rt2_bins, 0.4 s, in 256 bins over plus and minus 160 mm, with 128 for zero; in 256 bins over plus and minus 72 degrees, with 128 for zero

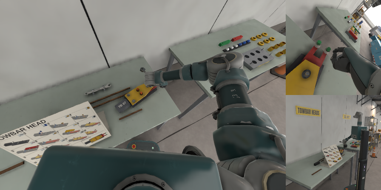R 539 -88 71, -1 -1 -100, 65 -76 0, 0, tips 33 78 94, 29 110 121, 5 40 64, -10 38 59, -22 38 54. Base. Head 4 62. Camera 118 2 732, 46 3 -89, 7 -100 0

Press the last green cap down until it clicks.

0 130 130 114 128 128 128 255 128 128 128 128 128 128 128 128 128 128 128 128 128 128 128 128 128 128 128 128
